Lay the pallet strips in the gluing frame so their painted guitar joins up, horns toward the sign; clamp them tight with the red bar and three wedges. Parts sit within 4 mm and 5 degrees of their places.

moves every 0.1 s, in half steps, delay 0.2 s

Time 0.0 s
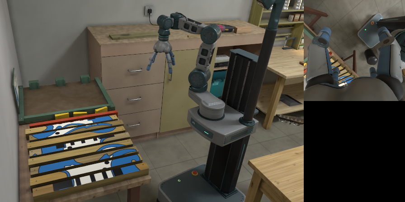C530 R527665646500600500554500416161t500407658i593500658m500593658r407500658e590609632

hold
B496500499
B484500498
B469500496
B456500495
B448500493
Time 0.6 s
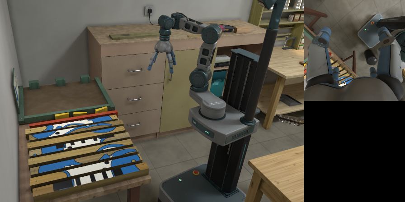C530 R530665649501600500554500416161t500407658i593500658m500593658r407500658e593609634

B444500493
B445501493
B450500493
B460500496
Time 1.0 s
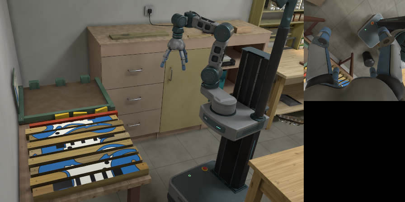C530 R551665663500600500553500415161t500407658i593500658m500593658r407500658e611609646

B473500498
B488500497
B498500493
B502500482
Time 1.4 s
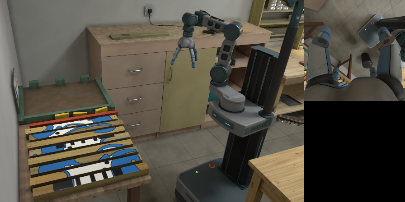C530 R565665673500600500552500414161t500407658i593500658m500593658r407500658e627609655

B502500468
R503500503 B502500455
B502500444
B502500436
